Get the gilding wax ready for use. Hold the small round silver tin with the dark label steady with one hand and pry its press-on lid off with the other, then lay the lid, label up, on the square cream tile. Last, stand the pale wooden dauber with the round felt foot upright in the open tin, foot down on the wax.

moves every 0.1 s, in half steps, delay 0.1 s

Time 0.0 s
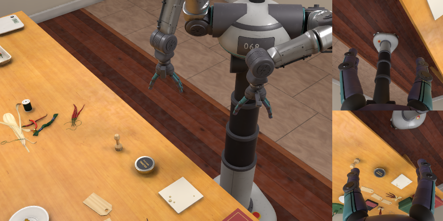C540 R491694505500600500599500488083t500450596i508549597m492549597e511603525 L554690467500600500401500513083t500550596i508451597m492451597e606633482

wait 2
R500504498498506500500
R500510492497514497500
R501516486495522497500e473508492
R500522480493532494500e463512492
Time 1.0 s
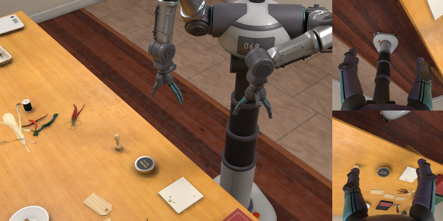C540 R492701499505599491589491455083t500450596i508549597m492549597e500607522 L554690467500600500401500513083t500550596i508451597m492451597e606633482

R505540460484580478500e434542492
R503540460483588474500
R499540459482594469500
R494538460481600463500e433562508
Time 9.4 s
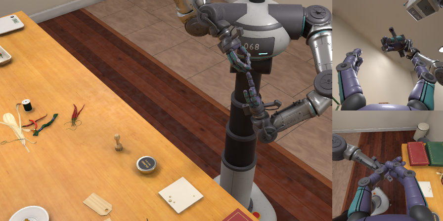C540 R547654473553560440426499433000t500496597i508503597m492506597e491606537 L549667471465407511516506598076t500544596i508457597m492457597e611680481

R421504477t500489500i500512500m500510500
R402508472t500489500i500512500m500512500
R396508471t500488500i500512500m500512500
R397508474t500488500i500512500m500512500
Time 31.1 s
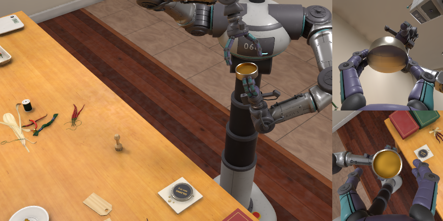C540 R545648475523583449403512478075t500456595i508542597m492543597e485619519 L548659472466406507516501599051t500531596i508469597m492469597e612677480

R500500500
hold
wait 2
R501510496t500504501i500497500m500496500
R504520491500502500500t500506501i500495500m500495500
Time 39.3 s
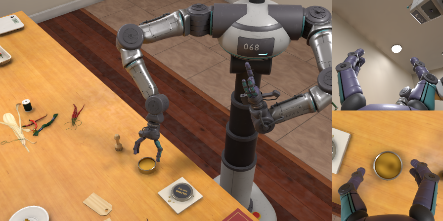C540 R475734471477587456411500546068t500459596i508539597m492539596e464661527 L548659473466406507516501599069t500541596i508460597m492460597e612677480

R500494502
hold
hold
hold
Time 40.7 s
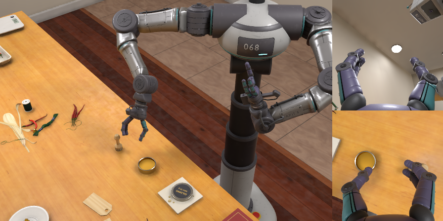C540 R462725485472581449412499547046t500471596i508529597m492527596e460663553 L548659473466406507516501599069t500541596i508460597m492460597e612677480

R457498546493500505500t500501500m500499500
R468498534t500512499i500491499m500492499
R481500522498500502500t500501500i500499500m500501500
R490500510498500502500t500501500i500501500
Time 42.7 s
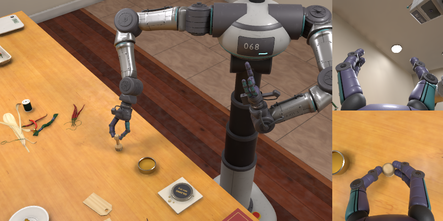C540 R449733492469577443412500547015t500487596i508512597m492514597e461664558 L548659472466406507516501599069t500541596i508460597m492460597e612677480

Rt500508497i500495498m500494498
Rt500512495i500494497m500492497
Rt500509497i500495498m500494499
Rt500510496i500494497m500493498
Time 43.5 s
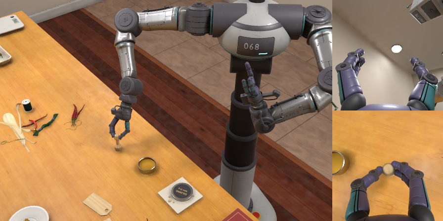C540 R449733492469577443412500547013t500488596i508511597m492514596e461664558 L548659472466406507516501599069t500541596i508460597m492460597e612677480

R505474497498500498500
R510466492t500511496i500492497
R523466480
R535470469498500498500t500511495
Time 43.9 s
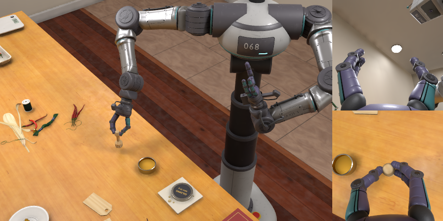C540 R450727491470577443412501547013t500488596i508511596m492513596e461664562 L548659473466406507516501599069t500541596i508460597m492460597e612677480

R549480453m500491497
R559490445498500498500t500512495
R566496441497500495500
R564500442i500491497m500490497
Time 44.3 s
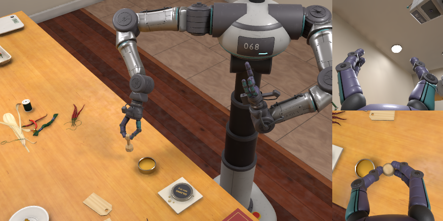C540 R462724480472576442412503547013t500488596i508511596m492513596e460662552 L548659472466406507516501599069t500541596i508460597m492460597e612677480

R553502452498500498500
R543504462498500498500t500512494m500489496
R530506476
R518506485
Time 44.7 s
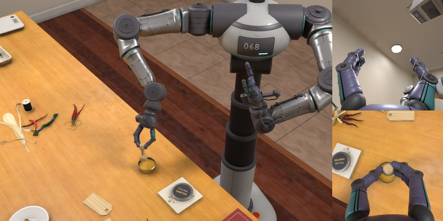C540 R473724470473576441412506547012t500489596i508510596m492513596e461658535 L548659472466406507516501599069t500541596i508460597m492460597e612677480

R508504493
hold
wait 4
R498500502
hold
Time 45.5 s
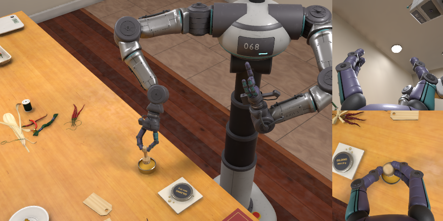C540 R474725469474576441412506547012t500489595i508511596m492513596e462658531 L548659472466406507516501599069t500541596i508460597m492460597e612677480

hold
hold
R502506500
R502512500
R502516500
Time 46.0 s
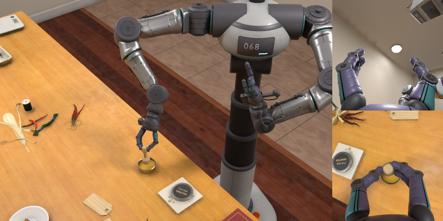C540 R474726469473576441412506547012t500489595i508511596m492513596e462658531 L548659472466406507516501599069t500541596i508460597m492460597e612677480

R502518500
R502516500
R502508500
R500502500
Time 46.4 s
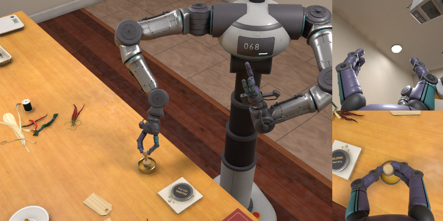C540 R474729469474576441412506547012t500489595i508511596m492513596e463660529 L548659472466406507516501599069t500541596i508460597m492460597e612677480

R500500500
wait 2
R500500502t500509496i500493497m500492497
Rt500503499i500498499m500497499
R502500502t500499500i500501500m500501500
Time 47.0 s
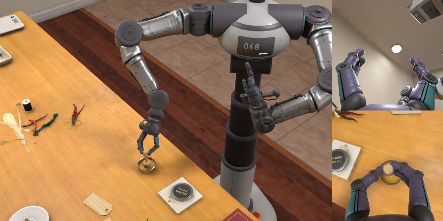C540 R474730469473576441412506547013t500488595i508510596m492513596e463660529 L548659472466406507516501599069t500541596i508460597m492460597e612677480

hold
Ri500501500m500501500
R500498500t500499500i500501500m500501500
R501492504t500497500i500503500m500503500
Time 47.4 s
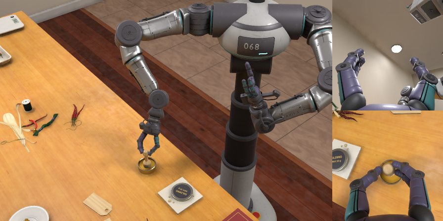C540 R474730470473576441412506547016t500487596i508512597m492515596e463660529 L548659472466406507516501599069t500541596i508460597m492460597e612677480

R503484507t500493500i500508500m500507500
R506472511t500490500i500511500m500510500
R507458514t500490500i500511500m500510500
R505438513t500493500i500508500m500506500
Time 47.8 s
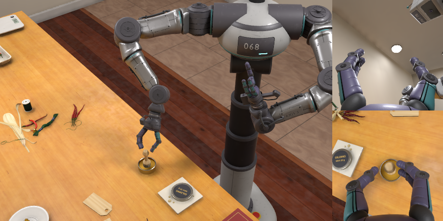C540 R475726471473576441412506547031t500479596i508520597m492522597e462659531 L548659472466406507516501599069t500541596i508460597m492460597e612677480

R504424511t500496500
R504420509t500498500
R503424507
R502442502
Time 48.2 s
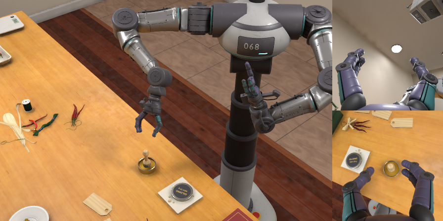C540 R476710473474576441412506547041t500474596i508526597m492526597e460656541 L548659473466406507516501599069t500541596i508460597m492460597e612677480

R502462500
R502482500502500500500
hold
R500498500
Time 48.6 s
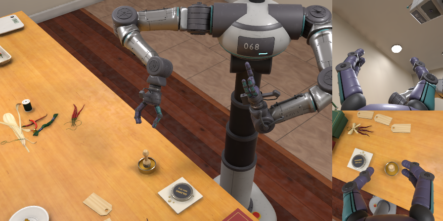C540 R476703474474577442412505547042t500473596i508526597m492526597e460656545 L548659472466406507516501599069t500541596i508460597m492460597e612677480

hold
hold
hold
hold
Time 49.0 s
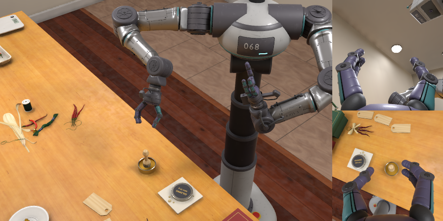C540 R476703474473577442412505547042t500473596i508526597m492526597e460656545 L548659473466406507516501599069t500541596i508460597m492460597e612677480

hold
hold
hold
hold
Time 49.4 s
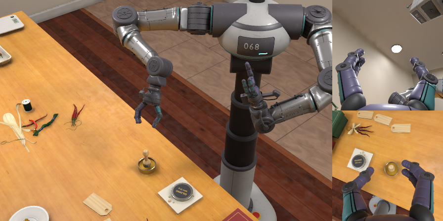C540 R476703474473577442412505547042t500473596i508526597m492526597e460656545 L548659472466406507516501599069t500541596i508460597m492460597e612677480

done
